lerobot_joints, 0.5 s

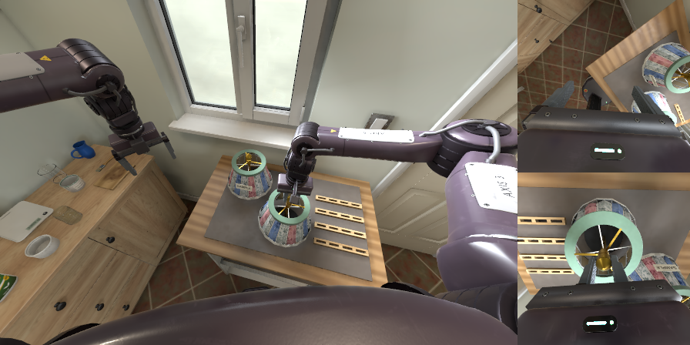R joints 88 41 -104 105 -76 -5 168, 446 -162 237, 0 0 -100, 25 97 0, 27. L joints 124 42 -127 90 -78 25 162, 533 283 400, 0 0 -100, 49 -87 0, 110. Torso joints 932. Base. Camera 133 -7 807, 62 -7 -78, -11 -99 0
{"right_j1.pos": 88.4, "right_j2.pos": 41.2, "right_j3.pos": -103.6, "right_j4.pos": 105.0, "right_j5.pos": -75.9, "right_j6.pos": -5.3, "right_j7.pos": 167.6, "right_grip.pos": 25, "left_j1.pos": 124.3, "left_j2.pos": 42.1, "left_j3.pos": -126.6, "left_j4.pos": 89.8, "left_j5.pos": -77.9, "left_j6.pos": 24.6, "left_j7.pos": 161.6, "left_grip.pos": 100, "t1.pos": 932.3, "forward.pos": 0.0, "left.pos": 0.0, "turn_left.pos": 0.0}

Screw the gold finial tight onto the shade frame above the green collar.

{"right_j1.pos": 88.4, "right_j2.pos": 41.2, "right_j3.pos": -103.7, "right_j4.pos": 105.1, "right_j5.pos": -75.9, "right_j6.pos": -5.3, "right_j7.pos": 167.1, "right_grip.pos": 38, "left_j1.pos": 124.3, "left_j2.pos": 42.0, "left_j3.pos": -126.6, "left_j4.pos": 89.7, "left_j5.pos": -77.9, "left_j6.pos": 24.6, "left_j7.pos": 161.6, "left_grip.pos": 100, "t1.pos": 932.3, "forward.pos": 0.0, "left.pos": 0.0, "turn_left.pos": 0.0}
